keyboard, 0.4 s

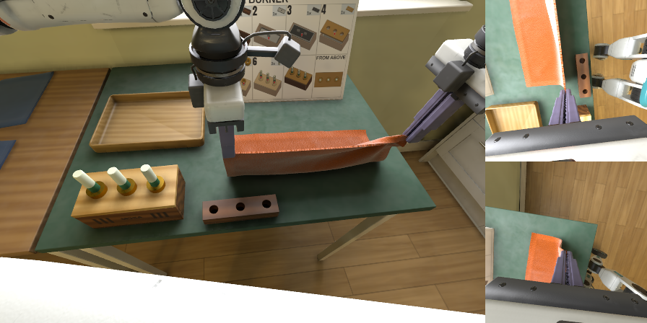R 361 337 305, 0 100 1, 12 1 -99, 4. L -28 329 259, 0 100 1, 12 1 -99, 2. Base. Head 6 55. Camera 1281, 0 82 57, 100 0 0

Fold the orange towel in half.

R> a1 f37 w64 x4 L> a2 f38 w77 x2
